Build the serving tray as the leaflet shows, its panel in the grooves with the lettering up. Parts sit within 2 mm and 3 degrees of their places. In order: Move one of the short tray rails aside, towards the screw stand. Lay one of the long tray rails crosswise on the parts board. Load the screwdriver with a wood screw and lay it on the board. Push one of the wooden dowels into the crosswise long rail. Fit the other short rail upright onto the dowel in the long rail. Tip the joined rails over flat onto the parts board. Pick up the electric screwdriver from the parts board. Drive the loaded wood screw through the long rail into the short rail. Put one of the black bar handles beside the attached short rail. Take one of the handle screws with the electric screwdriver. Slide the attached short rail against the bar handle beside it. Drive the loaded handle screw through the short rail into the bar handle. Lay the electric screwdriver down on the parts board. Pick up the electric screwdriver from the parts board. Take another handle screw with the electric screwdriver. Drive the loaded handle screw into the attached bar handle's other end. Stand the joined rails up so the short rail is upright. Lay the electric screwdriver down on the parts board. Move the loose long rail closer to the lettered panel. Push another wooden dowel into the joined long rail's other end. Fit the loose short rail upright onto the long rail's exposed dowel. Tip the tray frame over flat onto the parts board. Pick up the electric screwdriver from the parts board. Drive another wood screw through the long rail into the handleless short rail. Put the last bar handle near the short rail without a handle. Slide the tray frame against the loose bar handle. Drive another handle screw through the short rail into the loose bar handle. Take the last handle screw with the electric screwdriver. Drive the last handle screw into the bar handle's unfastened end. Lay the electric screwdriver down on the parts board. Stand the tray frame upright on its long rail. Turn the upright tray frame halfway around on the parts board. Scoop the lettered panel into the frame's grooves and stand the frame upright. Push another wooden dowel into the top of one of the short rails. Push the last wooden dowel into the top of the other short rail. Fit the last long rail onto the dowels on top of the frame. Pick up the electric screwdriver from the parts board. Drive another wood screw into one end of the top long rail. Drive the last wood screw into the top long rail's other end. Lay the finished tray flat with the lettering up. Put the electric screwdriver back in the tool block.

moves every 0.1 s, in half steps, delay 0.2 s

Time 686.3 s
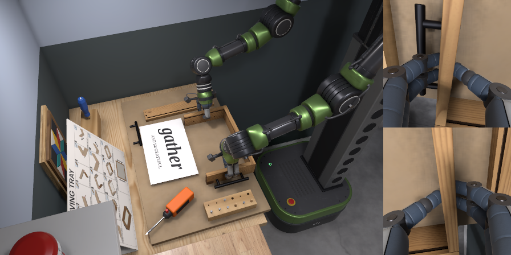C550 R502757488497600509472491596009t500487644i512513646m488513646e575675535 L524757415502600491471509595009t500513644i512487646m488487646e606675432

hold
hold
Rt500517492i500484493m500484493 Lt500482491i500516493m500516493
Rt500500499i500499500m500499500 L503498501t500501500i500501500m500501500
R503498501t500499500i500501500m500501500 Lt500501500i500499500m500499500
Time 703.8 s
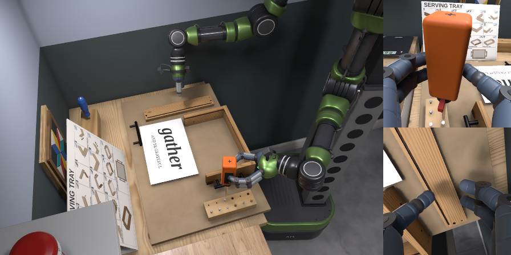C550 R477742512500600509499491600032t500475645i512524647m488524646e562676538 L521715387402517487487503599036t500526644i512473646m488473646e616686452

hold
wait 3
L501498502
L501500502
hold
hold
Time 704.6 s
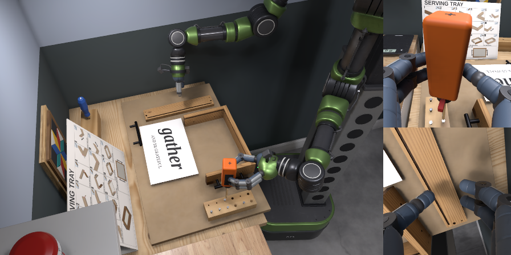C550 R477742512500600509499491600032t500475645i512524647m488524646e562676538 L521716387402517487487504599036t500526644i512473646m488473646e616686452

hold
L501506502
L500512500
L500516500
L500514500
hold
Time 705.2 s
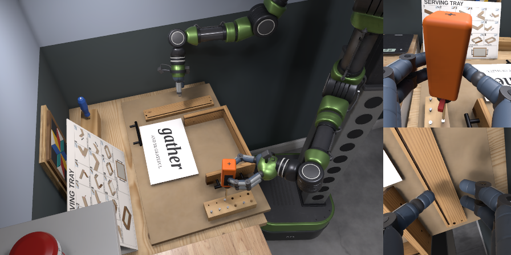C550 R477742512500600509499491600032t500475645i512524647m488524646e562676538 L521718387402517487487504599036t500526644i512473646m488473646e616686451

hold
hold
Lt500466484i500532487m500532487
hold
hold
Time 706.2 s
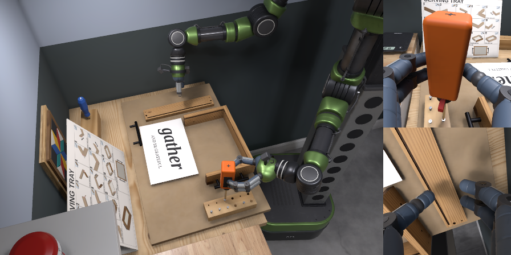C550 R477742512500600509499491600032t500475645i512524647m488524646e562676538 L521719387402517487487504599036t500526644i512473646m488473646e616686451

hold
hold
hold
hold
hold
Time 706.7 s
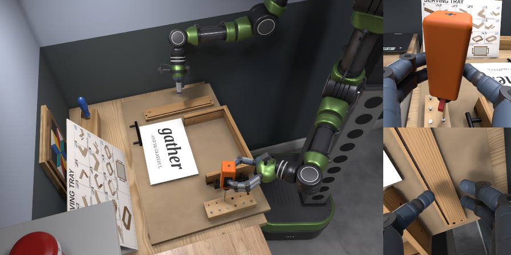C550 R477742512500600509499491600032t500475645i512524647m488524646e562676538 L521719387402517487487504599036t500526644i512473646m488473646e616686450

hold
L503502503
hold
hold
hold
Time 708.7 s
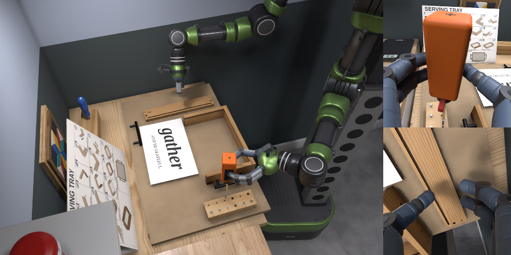C550 R477742512500600509499491600032t500475645i512524647m488524646e562676538 L521707387402517487487504599036t500526644i512473646m488473646e617685453

hold
hold
hold
R517500488502496499500t500499500i500501500m500501500 L493494517501506496500
R534502471503490501500 L485490535498512488500
R556504448506484500500 L473486561497520480500
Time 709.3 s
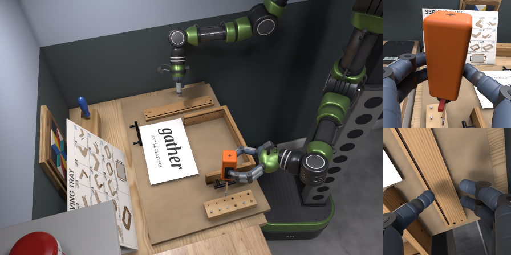C550 R477742511500600509499491600032t500475645i512524647m488524646e562676538 L521705387402518487488503599036t500526644i512473646m488473646e617685453

R569504433507480502500 L468484577497526473500
R582506422509476501500 L465482591496532470500
R587508416509474501500 L467482597491534469500
R584508419509474501500 L471484602489536468500
R576508426509476501500 L477488602485536469500
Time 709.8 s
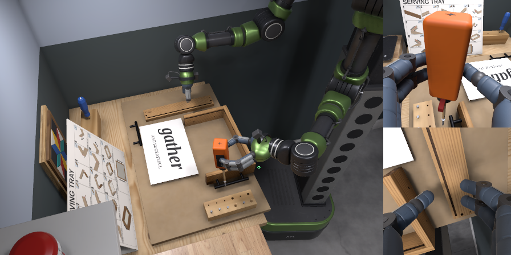C550 R489743500498599513487486598034t500474645i512525647m488525647e572680534 L514703401406533502504506600036t500526644i512473646m488473646e620686449

R562506442506482500500 L486492603482536473500
R548502455504486501500 L498498601479536476500
R531500474 L510504598475536477500
R517500488 L522508596472534480500
L535512592469534484500
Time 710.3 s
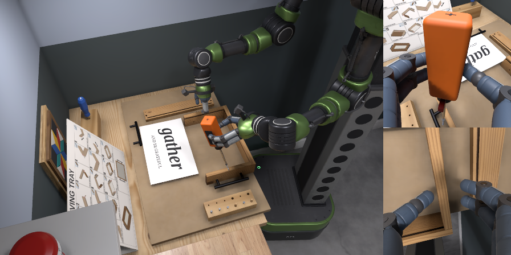C550 R502745486495598518473481594034t500474645i512525647m488525647e578682531 L511703422417553519530515594036t500526644i512473646m488473646e621686444

L546520588467532486500
L557524584464532487500
L564528579462532490500
L572532576461532493500
L577538572462530494500
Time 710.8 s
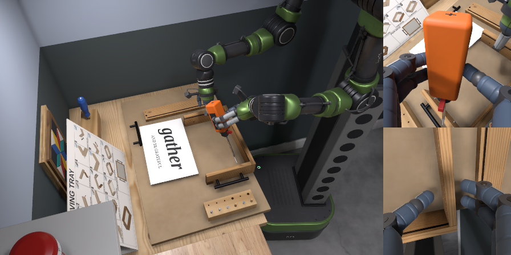C550 R503745485495598518472481594034t500474645i512525647m488525647e578682531 L520708442430568522555532577036t500526644i512473646m488473646e629685441

L582540570462530494500
L586542567463530496500
L587544565463532498500
L586546563464532500500
L588548562464534500500
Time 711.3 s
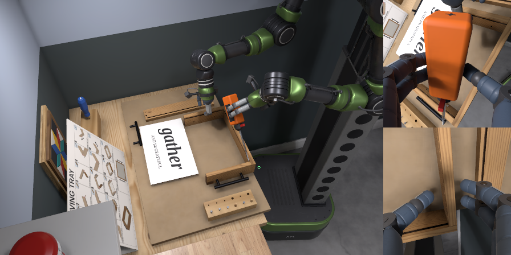C550 R503745485495598518472481594034t500474645i512525647m488525647e578682531 L536717456437576516571548552036t500526644i512473646m488473646e644680432

L587550560466534499500
L585550559467536501500t500466486
L580550558469538503500
L576550558472540504500
L574552559473542503500t500464483i500530487m500530487
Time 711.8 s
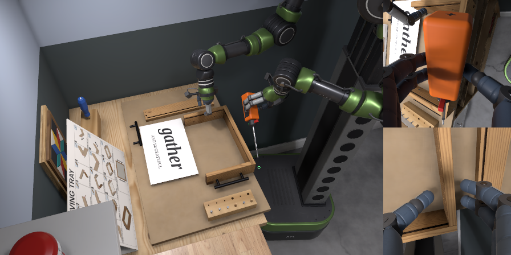C550 R503745485495598518472481594034t500474645i512525647m488525647e578682531 L551727467440579512579557524036t500527645i512474646m488474646e644677410

L570552558476542504500
L565550557478544504500
L558548556480546505500
L556546554482546504500
L551546554487546505500
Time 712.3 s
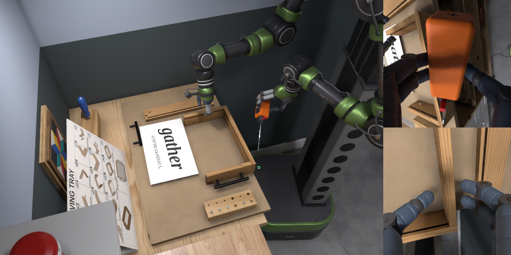C550 R503745485495598518472481594034t500474645i512525647m488525647e578682531 L566739480441579516578561486036t500528645i512475645m488475645e628678399

L544544552489546506500
L539542550493548509500
L533540550494548508500
L530540549497550510500
L528540549497548510500
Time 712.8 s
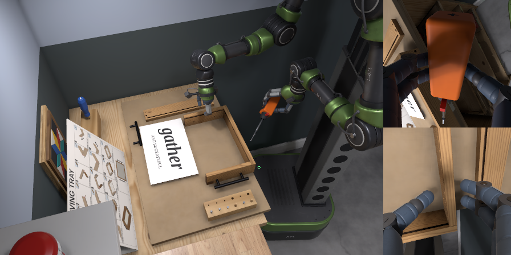C550 R503745485495598518472481594034t500474645i512525647m488525647e578682531 L574747490444578527567562459036t500528645i512475645m488475645e617681400

L526538548500548511500
L522538545501548510500
L518536545504548511500
L515534543506548511500
L515532541507544513500
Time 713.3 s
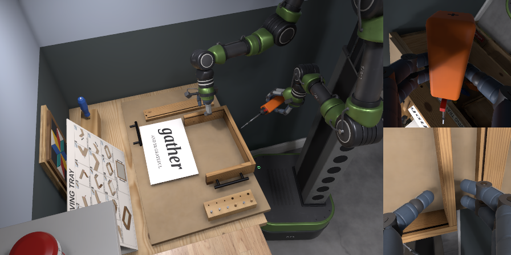C550 R503745485495598518472481594034t500474645i512525647m488525647e578682531 L579756500451575545544566439036t500528645i512475645m488475645e613682404

L513530538508540510500
L511524532505534509500
L509518524505526507500
hold
L505504507
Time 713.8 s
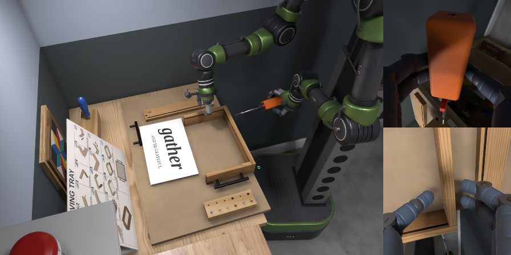C550 R503745485495598518472481594034t500474645i512525647m488525647e578682531 L582762508461569561520571433036t500528645i512475645m488475645e612683406

L503500503500502500500
L503498501
hold
hold
R501514504t500503499i500498499m500498499 Lt500462482i500528488m500528488
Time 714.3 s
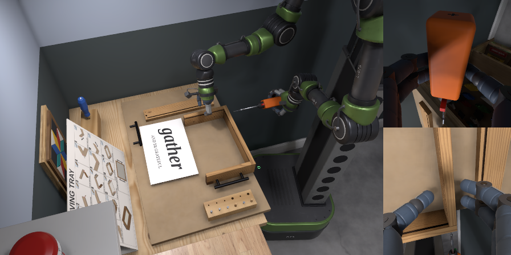C550 R503745485495598518472481594034t500474645i512525647m488525647e578682531 L582763510464568563516572432036t500528645i512475645m488475645e612683407

R501532508t500513496i500490497m500490497
R500546511t500504499i500496499m500497499
R500552511t500514495i500489497m500489497
R500546511t500495503i500503502m500503502
R501538508
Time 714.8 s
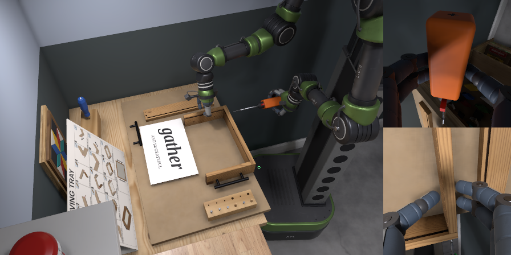C550 R503751487495598518472481594019t500483643i512518645m488519645e578682531 L582763510464568563516572432036t500528645i512475645m488475645e612683407

R504524505500498500500t500491503i500506502
R503512501t500496501i500503501
Ri500501500
hold
hold
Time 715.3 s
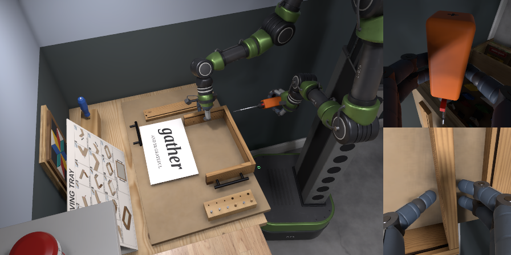C550 R503756488495598518471481594028t500477646i512522647m488522647e577682531 L582763510464568563516572432036t500528645i512475645m488475645e612683407

Rt500504500i500496500m500496500
Rt500505500i500495500m500495500
Rt500505500i500495500m500495500
Rt500505500i500495500m500495500
Rt500505500i500495500m500495500
Rt500505500i500495500m500495500
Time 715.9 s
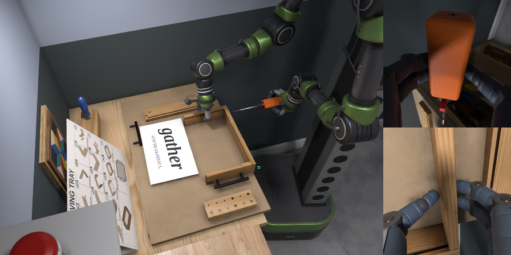C550 R503756488495598518471481594018t500482646i512517647m488517647e577682531 L582763510464568563516572432036t500528645i512475645m488475645e612683407

Rt500501500i500498500m500499500
Rt500514494i500489496m500489496
Rt500527484i500479489m500478489
Rt500536476i500471484m500470484
Rt500534477
Ri500471484m500471484
hold
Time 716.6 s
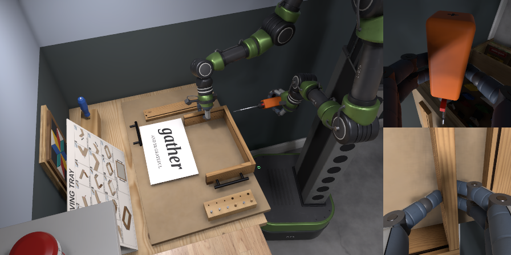C550 R503757488495598518471481594009t500487644i512514646m488514646e577682531 L582763510464568563516572432036t500528645i512475645m488475645e612683407

hold
hold
hold
R501502502
R501508502
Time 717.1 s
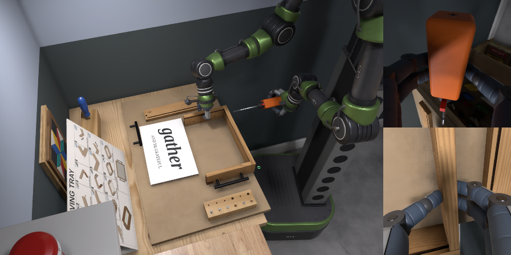C550 R503757488495598518471481594009t500487644i512514646m488514646e577682531 L582763510464568563516572432036t500528645i512475645m488475645e612683407

R501514502
R503518501
Rt500532479
hold
hold
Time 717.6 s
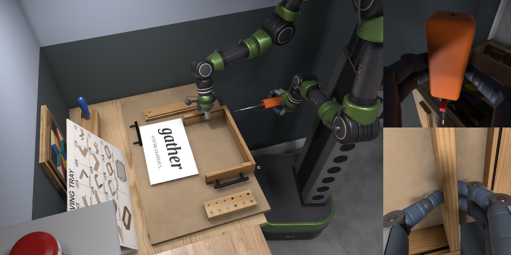C550 R502757487494598518472481594009t500488643i512514646m488514646e576681530 L583763510463568563516572432036t500528645i512475645m488475645e612683407

hold
hold
hold
R503514501
hold
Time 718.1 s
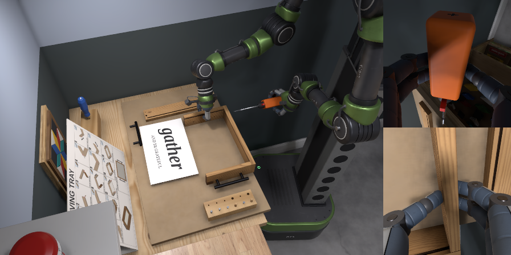C550 R502757487494598518472481594009t500488643i512514646m488514646e576681530 L582763510463568563516572432036t500528645i512475645m488475645e612683407

hold
R503516501
hold
R503514501 Li500528490m500528489
hold
hold
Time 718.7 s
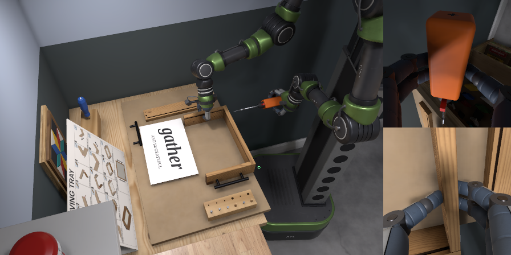C550 R502757487494598519472480594009t500488643i512514646m488514646e576681530 L582763510463568563516572432036t500528645i512475645m488475645e612683407

L489498500503500501500
L480496499
L470498494
L464498489498500501500
L473498489
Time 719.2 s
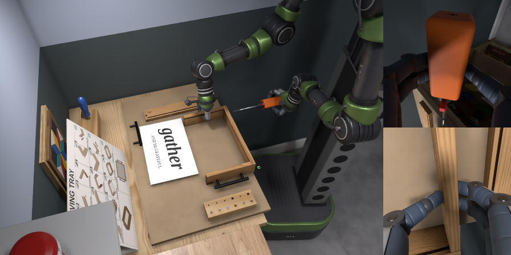C550 R502757487494598519472480594009t500488643i512514646m488514646e576681530 L581763510463567564516572433036t500528645i512475645m488475645e613683407

L483498493
L495498498500500500500
hold
hold
hold
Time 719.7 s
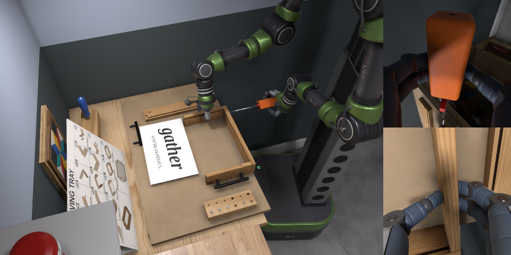C550 R502757487494598519472480594009t500488643i512514646m488514646e576681530 L576763508463568564516572432036t500528645i512475645m488475645e615683407

hold
hold
L497500499
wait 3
L493500498
L488500496
L488500496
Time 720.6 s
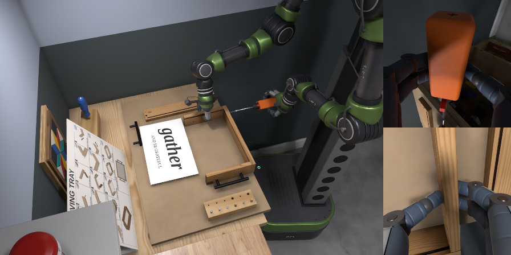C550 R502757487494598519472480594009t500488643i512514646m488514646e576681530 L576763508463568564516572432036t500528645i512475645m488475645e616683407

hold
hold
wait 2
L497498497
L492498496
L490498497
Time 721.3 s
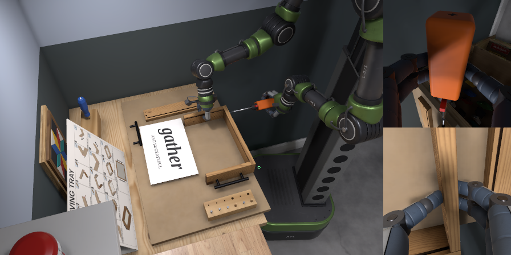C550 R502757487494598519472480594009t500488643i512514646m488514646e576681530 L575764508463568564516572432036t500528645i512475645m488475645e616683407

L489498498
L489498498
L488500496
L488500496
L488500496
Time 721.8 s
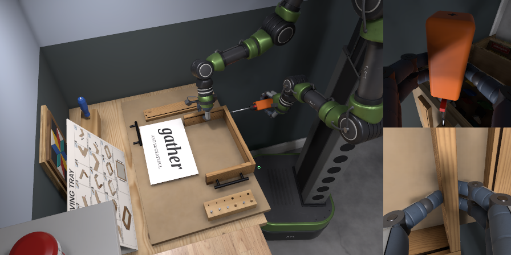C550 R502757487494598519472480594009t500488643i512514646m488514646e576681530 L573764507463568564516572432036t500528645i512475645m488475645e618683408

L488498496
L488498496
L486498496
L486498496
L486498496
